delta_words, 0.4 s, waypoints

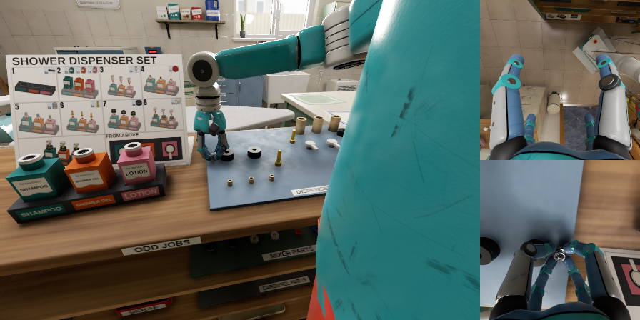R -75 258 460, 0 100 0, -85 0 52, 19, tips 0 -17 123, 16 0 122, 0 15 123, -16 0 122. L -456 -38 -141, 0 100 0, 53 0 85, 126, tips 0 73 123, 73 0 123, 0 -73 123, -73 0 123. Base. Head -58 31. Camera 285, 0 52 86, 100 0 0

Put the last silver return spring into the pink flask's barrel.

R right 0 close 19t500506500i495500501m500494499r505500499 B500500500
